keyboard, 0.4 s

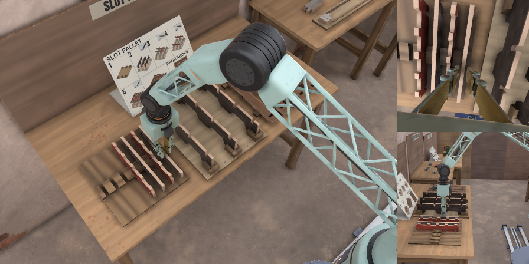R -134 1293 796, 0 100 0, 77 0 64, 24. Base. Camera 2171, 0 83 56, 100 -1 0

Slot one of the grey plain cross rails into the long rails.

> a1 f21
